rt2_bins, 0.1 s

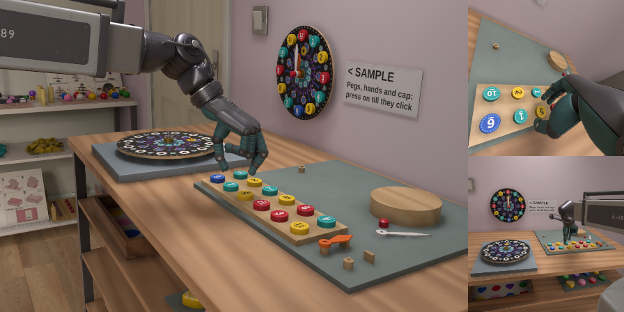R 652 -21 78, -1 1 -100, 69 -72 -1, 39, tips 15 20 122, 24 74 123, 6 74 123, -9 31 78, -19 32 71. Base. Camera 137 -738 350, 55 79 -27, 82 -57 2

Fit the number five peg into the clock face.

0 128 123 124 128 128 128 149 128 128 128 128 128 128 128 128 128 128 128 128 128 128 128 128 128 128
